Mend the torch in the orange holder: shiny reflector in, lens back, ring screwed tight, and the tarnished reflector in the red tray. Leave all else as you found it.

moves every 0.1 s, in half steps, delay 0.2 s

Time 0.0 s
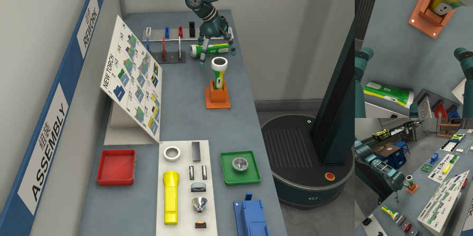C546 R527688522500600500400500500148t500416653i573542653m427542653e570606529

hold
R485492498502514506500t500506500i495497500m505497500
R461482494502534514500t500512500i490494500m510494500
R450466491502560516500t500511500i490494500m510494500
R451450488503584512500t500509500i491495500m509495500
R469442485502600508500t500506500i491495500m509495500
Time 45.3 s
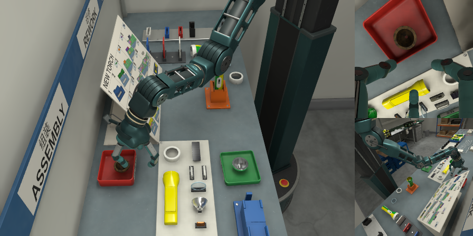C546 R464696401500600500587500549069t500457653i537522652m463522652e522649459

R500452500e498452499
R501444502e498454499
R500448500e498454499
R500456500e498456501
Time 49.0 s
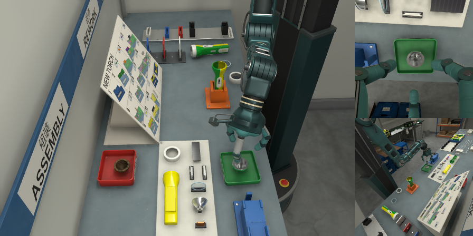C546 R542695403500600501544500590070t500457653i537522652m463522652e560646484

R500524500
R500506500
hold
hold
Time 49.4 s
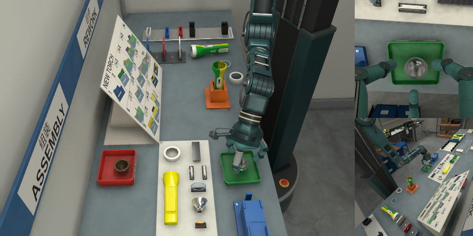C546 R542704403500600500544500590070t500457653i537522652m463522652e560646484

R499510504t500503500i498499500m502499500
R498522507t500505500i496498500m504498500
R498526507t500505500i496498500
R499522502t500505500i496498500m504498500
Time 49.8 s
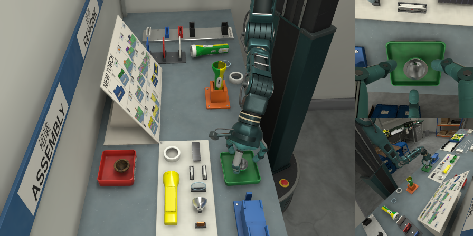C546 R542706404500600500544500590066t500459653i536521652m464521652e560646485

R500518500t500505500i496498500m504497500
R499512498t500505500i496498500m504497500
Rt500505500i496498500m504497500
Rt500505500i496498500m504498500
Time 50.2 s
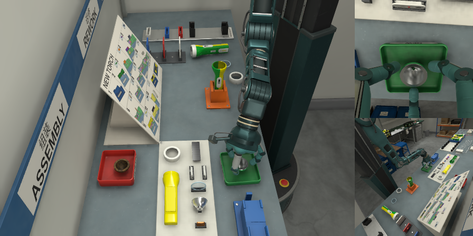C546 R541710404500600500544500590054t500466653i531518652m469518652e560646485

Rt500505500i496498500m504498500
Rt500505500i496498500m504498500
Rt500502499i498499499m502499499
R500498500t500505498i494496498m507496498
R500482500i493496497m508496497
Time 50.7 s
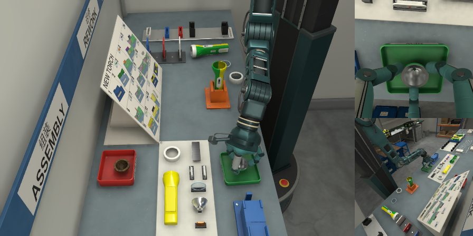C546 R541710404500600500544500590046t500471653i528516653m472516653e560646485

R500462500
R500442500t500505498
R499428496
R490422480
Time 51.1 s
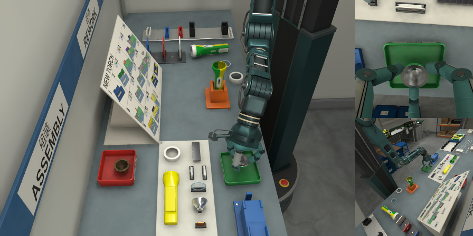C546 R541702404500600500544500590045t500471652i528516652m473516652e560646485

R481424461500502500500
R474428441502504499500
R468430426502504499500
R464432420500504500500
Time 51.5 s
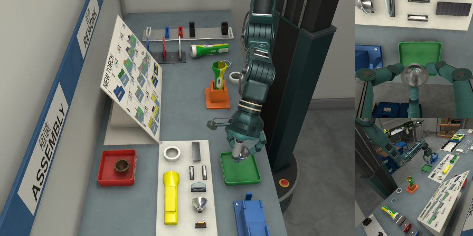C546 R538686397500600500545500589045t500471652i528516652m473516652e558643476

R462434421500504500500
R465438424500504500500
R469442432
R476456448498502501500
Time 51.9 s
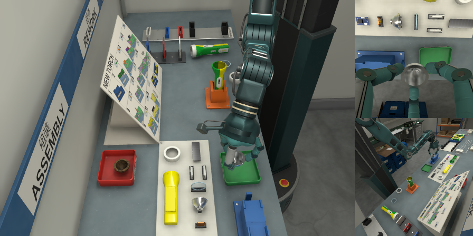C546 R531672380500600500548500588045t500471652i528516652m473516652e553633457

R482470465498502501500
R492486484
hold
hold
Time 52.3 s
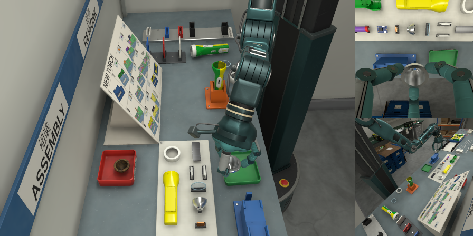C546 R527666372500600500549500587045t500471652i528516652m473516652e550626449

hold
B497500495
B492500487
B485500477
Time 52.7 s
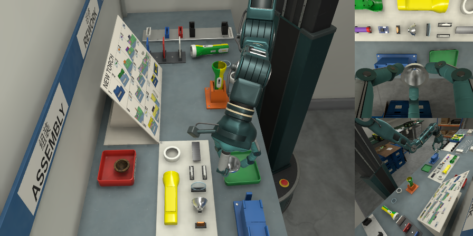C546 R526666372500600500549500587045t500471652i528516652m473516652e550626449

B479501469
R503496503 B472501459
R501498504 B467501452
B462502445
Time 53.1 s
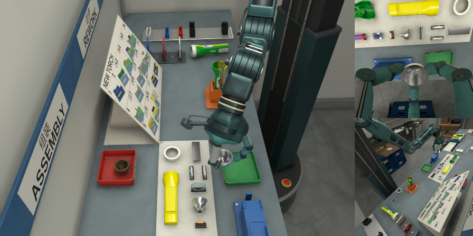C546 R521666381500600500557500582045t500471652i528516652m473516652e552626456

B458502437
B454503432
R500498500 B451503427
B449504423
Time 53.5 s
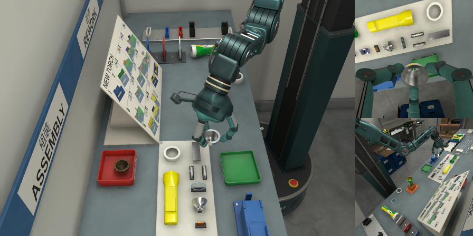C546 R515666400500600500570500571045t500471652i528516652m473516652e559626468

R502498501500502500500 B446504421
B445504419
B444504418
B444505416
